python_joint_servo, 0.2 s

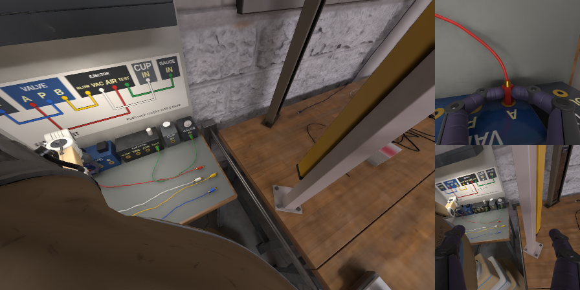R joints 80 117 -38 143 -26 46 -136, 241 -254 544, 45 78 -44, 76 -59 -27, 126, tips 0 -74 146, 0 74 147. L joints 2 32 65 60 2 -88 -107, 94 740 36, -16 12 -98, -79 58 20, 8, tips 0 13 130, 0 -12 131. Torso joints 647. Base. Head 27 51. Camera 79 35 671, 56 29 -78, 45 -89 0
right.servo_j([1.403, 2.050, -0.664, 2.504, -0.451, 0.812, -2.375])
right.gripper.move(0.126)
right.move_thumb(0.000, -0.074, 0.146)
right.move_index(0.000, 0.074, 0.147)
left.servo_j([0.038, 0.565, 1.142, 1.055, 0.029, -1.538, -1.864])
left.gripper.move(0.008)
left.move_thumb(0.000, 0.013, 0.130)
left.move_index(0.000, -0.012, 0.131)
torso.move(0.647)
base.move(0.000, 0.000, 0.000)
head.move(0.472, 0.888)

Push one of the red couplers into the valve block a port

left.servo_j([0.039, 0.564, 1.140, 1.059, 0.029, -1.541, -1.862])
left.gripper.move(0.015)
left.move_thumb(0.000, 0.017, 0.130)
left.move_index(0.000, -0.017, 0.131)
